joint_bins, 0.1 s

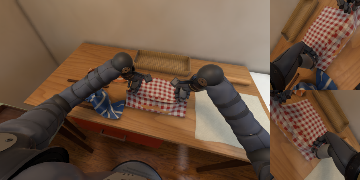R joints 42 27 -42 114 42 -104 32, 476 -110 929, -25 -10 -96, 89 36 -27, 0, tips 17 45 122, 22 58 126, 4 56 125, -12 52 122, -28 53 109. L joints 43 30 -43 116 43 -103 36, 471 116 928, -25 9 -96, -91 32 26, 0, tips 16 -45 122, 19 -59 126, 4 -54 124, -12 -51 121, -27 -53 110. Torso joints 704. Base. Head 15 52. Camera 123 19 1409, 60 16 -79, 26 -97 0

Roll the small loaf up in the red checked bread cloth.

131 126 128 121 130 128 125 0 128 128 128 128 128 128 128 128 128 128 128 128 128 128 128 131 125 127 120 130 127 124 0 128 128 128 128 128 128 128 128 128 128 128 128 128 128 128 128 128 128 128 128 128
